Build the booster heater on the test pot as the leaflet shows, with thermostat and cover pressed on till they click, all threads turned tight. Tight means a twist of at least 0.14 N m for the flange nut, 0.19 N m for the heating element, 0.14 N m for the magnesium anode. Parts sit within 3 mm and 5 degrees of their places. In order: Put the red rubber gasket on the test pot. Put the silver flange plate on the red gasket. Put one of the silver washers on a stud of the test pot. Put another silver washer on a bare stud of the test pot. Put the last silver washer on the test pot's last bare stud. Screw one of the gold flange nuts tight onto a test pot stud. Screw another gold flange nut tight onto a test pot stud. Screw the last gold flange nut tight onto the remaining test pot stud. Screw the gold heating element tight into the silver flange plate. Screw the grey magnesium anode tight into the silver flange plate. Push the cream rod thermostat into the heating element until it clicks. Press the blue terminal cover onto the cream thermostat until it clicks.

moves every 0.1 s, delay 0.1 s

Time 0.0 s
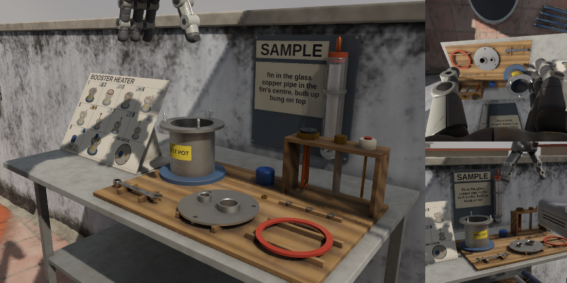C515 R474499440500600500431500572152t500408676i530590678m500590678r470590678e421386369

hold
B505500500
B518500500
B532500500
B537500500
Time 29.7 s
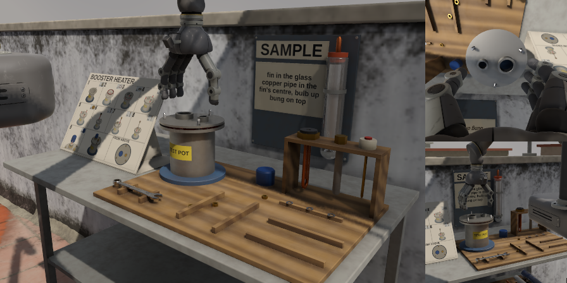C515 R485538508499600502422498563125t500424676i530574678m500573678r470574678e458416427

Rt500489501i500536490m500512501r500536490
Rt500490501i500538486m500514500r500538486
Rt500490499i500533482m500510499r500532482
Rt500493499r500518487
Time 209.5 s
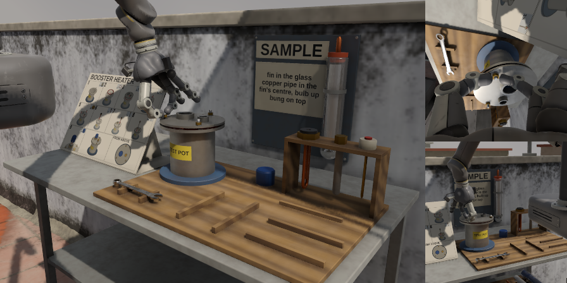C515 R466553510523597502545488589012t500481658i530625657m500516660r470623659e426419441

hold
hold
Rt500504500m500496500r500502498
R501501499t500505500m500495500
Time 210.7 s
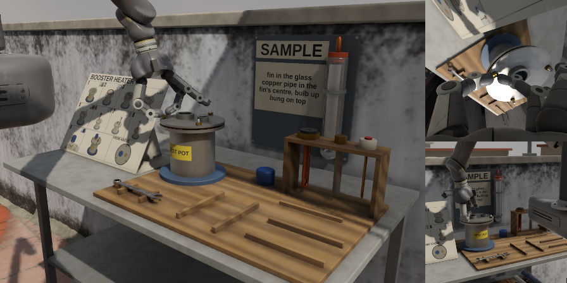C515 R466553510525597497596476515006t500484658i530619662m500513661r470616664e415423444

R501501499511548497500
R501501499511549498500i500498502m500490494r500503497
R501501499512549498500t500507496i500498501m500489493
R501501499512548498500
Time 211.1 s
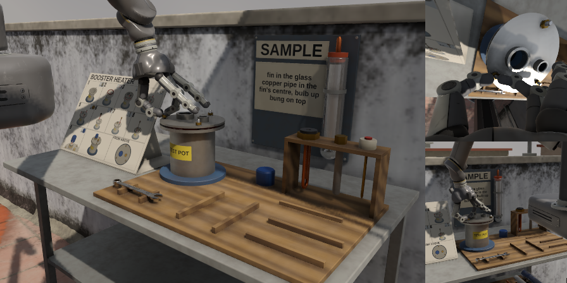C515 R466553510524597495578477442006t500483658i530616664m500513661r470613666e406427447

R500501499511548499500t500508496i500499501m500488493r500505496
R500501499512549500500i500499501m500487493r500505496
R500501499512548500500t500509495m500487492r500504497
R500501499511548500500
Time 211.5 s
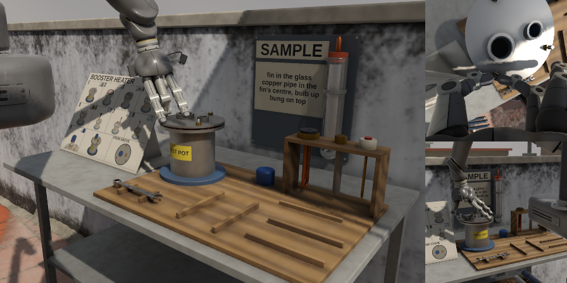C515 R465553510521598496516492402005t500483659i530613666m500512660r470614666e399432448

R500501499511549501500t500510494i500498501m500486492
R500501499510546502500
R500501499506528502500t500511493i500498501m500485491r500501499
hold
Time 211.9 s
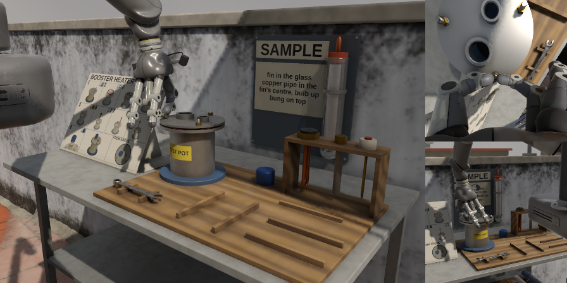C515 R465553510517599497455505411005t500483659i530611667m500512659r470616665e395436449

Rt500512493i500498501m500484491
Rt500513492m500483490r500501499
Rt500510494m500487493
Rt500503498i500501500m500495498r500501499
R501501499499494499500t500499500i500501499m500501500
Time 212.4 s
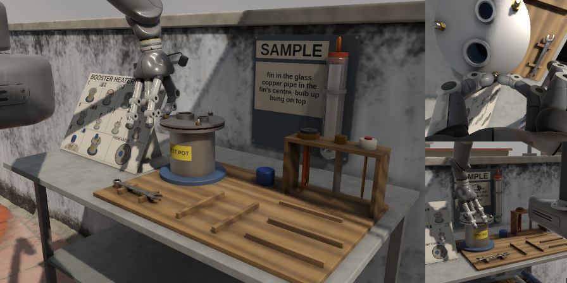C515 R465553510516599497455505411005t500483659i530609668m500512659r470611668e395436449

R501501499495477499500t500498500m500502500
R501501499491459498500t500496500m500504500
R500501500489451498500m500503500r500504497
R499500500488450499500
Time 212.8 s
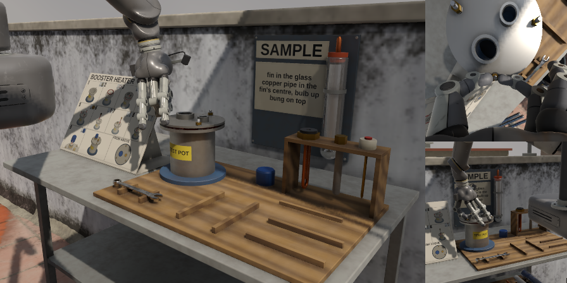C515 R466554509521598496507494400011t500480659i530610668m500515660r470610669e398433448

R500499500488451500500
R501499501488451500500t500501500i500504498m500501500r500506495
R501499501488452500500i500508495r500507495
R501500500488452501500i500511493r500505496
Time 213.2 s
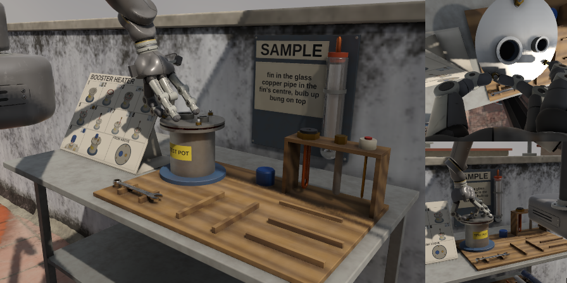C515 R466553510525597495573478435012t500480659i530614665m500516660r470612668e404428447

R500500500488451502500t500501499i500509493r500511491
R501500500489451502500i500506495
R500499501489452502500i500504497r500509492
R500499501489452502500t500501500r500509492
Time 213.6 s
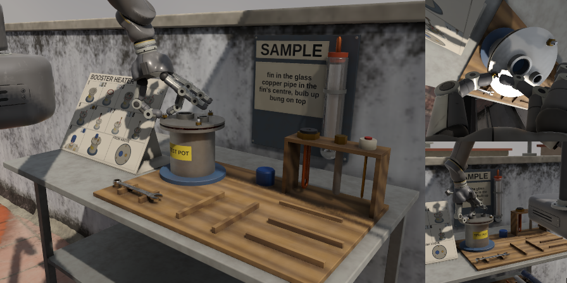C515 R466553510526597497596474507012t500481658i530623658m500516660r470618663e413424445

R500500501489452502500
R500500500490451503500r500503497
R500500500491451503500r500504496
R500500499492455502500
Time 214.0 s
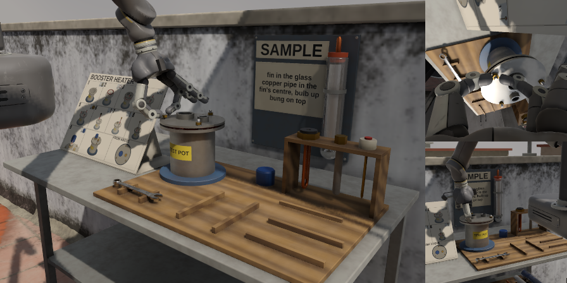C515 R466553510524597501564484575011t500481658i530624657m500516660r470620661e423420442

R500500499495472501500r500505496
Rr500505496
R500500500r500503497
hold
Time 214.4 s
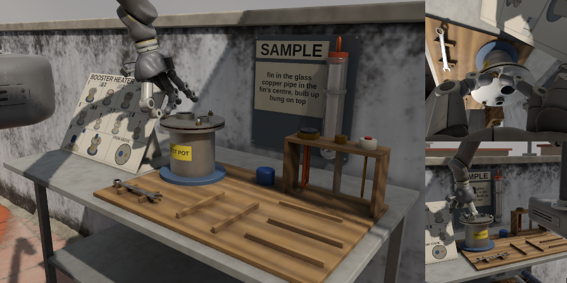C515 R466553510523597502544488589011t500481658i530624657m500516660r470624658e426419441

Rt500504500m500496501
R499500500t500505500r500502498
R499499500500501500500t500502500m500495500
R499499500500502500500t500500499m500499499
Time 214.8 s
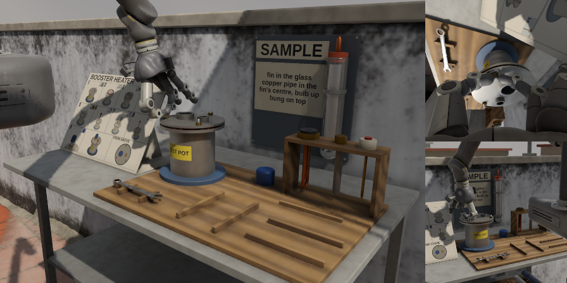C515 R466553510523597502545488589006t500484658i530624657m500513661r470622660e426419441

R500500501501506500500t500503498i500499501m500495497r500502498
R501501500504523499500t500504498i500497502m500494497r500500499
R501500500507541498500i500497503m500493497r500499500
R500500500509548498500t500505498i500496503m500493496
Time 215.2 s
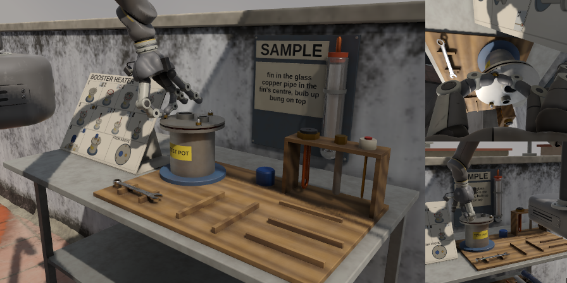C515 R466553510524597499572483567005t500484658i530622659m500513661r470618663e421420442

R501501499510549498500i500495504m500491495r500502498
R501501499511549497500t500506497r500503497
R500501499511549497500i500496503m500489494
R500501499511548498500
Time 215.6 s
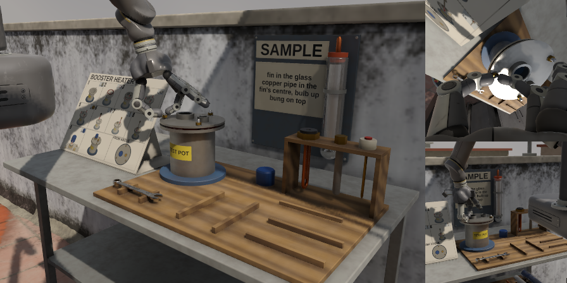C515 R466553510526597496597474496006t500484658i530617663m500513661r470614666e412424445

R500501498511548498500t500507497i500497502m500488493r500504497
R500501498512548498500
R500501498512549498500t500508496i500497502m500486492
R500501498512549499500
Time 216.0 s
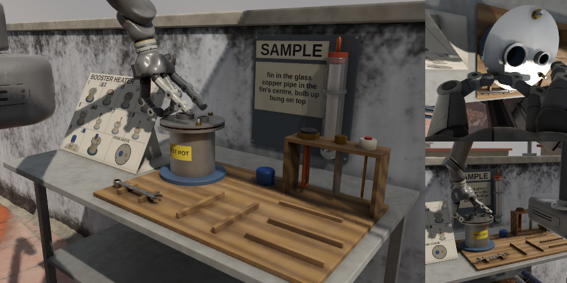C515 R466553510524597495566480428005t500484658i530614665m500513661r470617664e404428447

R499501498512548500500t500509495i500498502m500485491r500500499
R499501498511548500500
R499501499511549501500t500510494i500498501m500484490
R499501499511549501500
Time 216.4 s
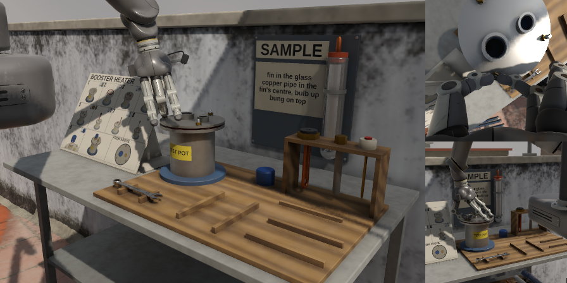C515 R466553510520598496497496400005t500484659i530612667m500512660r470612667e397433449

R499501499510545502500t500511493i500499501m500483490r500504497
R499501500506528501500i500499501m500483490
Rt500512492i500498501m500482489r500504497
hold
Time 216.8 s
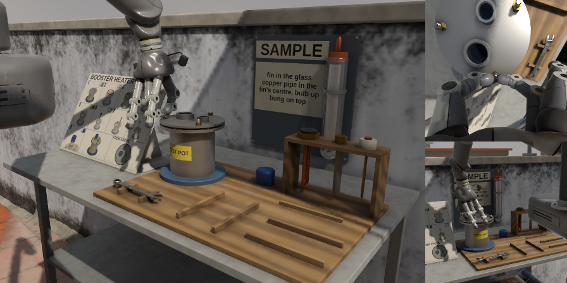C515 R465553510517598497454505411005t500484659i530610669m500512660r470613667e394436450

R499501500500499500500t500513491i500498501m500481488r500502498
hold
Rt500511493m500485491r500502499
R499501500499498500500t500504498m500494498r500503498
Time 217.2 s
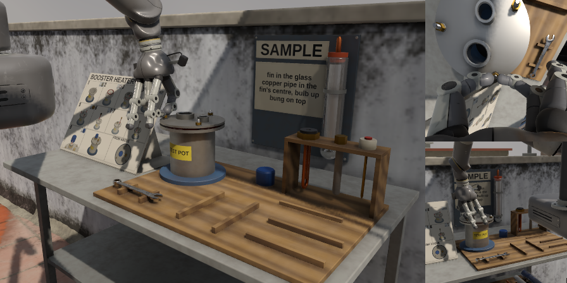C515 R465553510517598497454506411005t500484659i530608669m500512660r470611668e394436449

R499501500498494500500t500499500i500501499m500501500r500502498
R499501500495477499500t500498500m500502500
R500501500491459499500t500496500m500504500
R501501499489451499500r500498502
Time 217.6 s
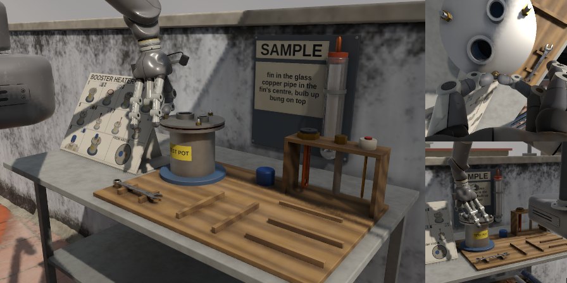C515 R465553510519598496486498401009t500482659i530609669m500514660r470612667e396434449

R501500500488450499500t500497500
R501499500488450499500t500500499i500507496r500505496
R500499501488451500500i500510493m500501500r500509493
R501500500488452501500i500511492r500510492
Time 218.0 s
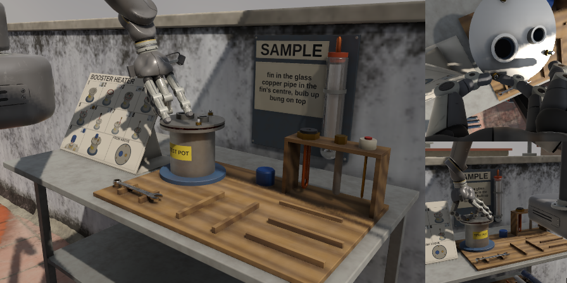C515 R465554510524597494559481421013t500480658i530615665m500516660r470616664e402429447

R501499500488451501500t500501500i500509493r500508493
R500499500488451502500t500501500i500506495
R500500501489452502500r500504496
R501500500489452502500i500501499
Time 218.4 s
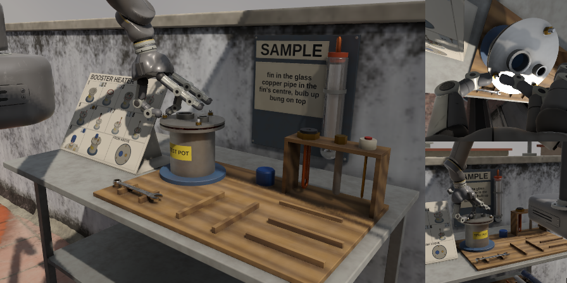C515 R466553510526597496596474487012t500481658i530623658m500516660r470620661e410425446

R500500500489451502500i500501499
R500499501489452503500i500501499
R500500500490452502500
R500500500491451502500
